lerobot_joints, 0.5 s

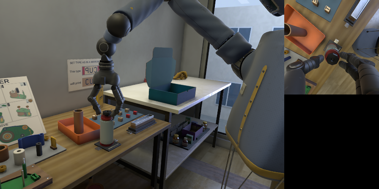R joints 132 13 -130 109 -50 30 2, 703 1 159, -1 0 -100, -100 -1 1, 45, tips 0 -35 177, 15 33 178, -15 33 178. Torso joints 476. Camera 460 765 438, 12 -96 -25, -99 -14 5
{"j1.pos": 132.4, "j2.pos": 12.8, "j3.pos": -130.0, "j4.pos": 109.0, "j5.pos": -50.3, "j6.pos": 30.4, "j7.pos": 1.9, "grip.pos": 30, "thumb_x.pos": 0.0, "thumb_y.pos": -34.6, "thumb_z.pos": 176.8, "index_x.pos": 15.2, "index_y.pos": 32.9, "index_z.pos": 178.1, "middle_x.pos": -15.2, "middle_y.pos": 33.2, "middle_z.pos": 177.6, "t1.pos": 476.2}

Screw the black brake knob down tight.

{"j1.pos": 136.7, "j2.pos": 9.0, "j3.pos": -136.5, "j4.pos": 109.9, "j5.pos": -41.2, "j6.pos": 32.1, "j7.pos": -51.2, "grip.pos": 30, "thumb_x.pos": 0.0, "thumb_y.pos": -34.7, "thumb_z.pos": 176.8, "index_x.pos": 15.2, "index_y.pos": 32.8, "index_z.pos": 178.2, "middle_x.pos": -15.2, "middle_y.pos": 33.3, "middle_z.pos": 177.5, "t1.pos": 476.4}
